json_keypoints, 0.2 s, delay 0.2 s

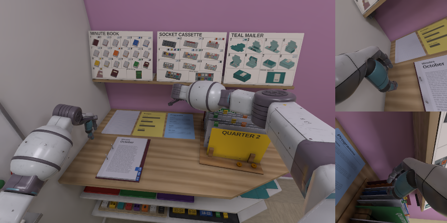R 817 -609 202, -27 -61 -74, 82 -55 16, 14, tips 21 41 153, 34 75 154, 9 75 154. L 896 65 156, 6 -2 -100, -98 20 -6, 52, tips 21 -22 153, 30 -94 154, 6 -95 154. Base. Head -26 34. Camera 126 -39 735, 75 -36 -56, -44 -90 0
{"right": {"points": [848.7, -534.9, 290.7, 802.9, -599.3, 198.8, 830.9, -618.1, 204.3], "thumb": [21.4, 40.7, 153.0], "index": [33.8, 75.5, 154.2], "middle": [8.8, 75.1, 154.2]}, "left": {"points": [889.5, 66.7, 275.9, 861.0, 71.7, 154.0, 931.2, 57.6, 158.1], "thumb": [21.4, -22.1, 153.2], "index": [29.7, -94.0, 154.3], "middle": [5.5, -94.5, 154.1]}, "base": [0.0, 0.0, 0.000], "head": [-0.452, 0.593]}

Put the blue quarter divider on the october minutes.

{"right": {"points": [840.5, -555.9, 290.8, 799.6, -632.0, 205.7, 830.0, -647.6, 212.2], "thumb": [20.6, 40.1, 153.7], "index": [33.9, 75.9, 154.2], "middle": [8.7, 75.5, 154.2]}, "left": {"points": [889.6, 66.3, 276.6, 861.0, 71.4, 154.7, 931.5, 57.2, 158.8], "thumb": [21.2, -22.1, 153.1], "index": [29.6, -94.0, 154.3], "middle": [5.8, -94.1, 154.5]}}
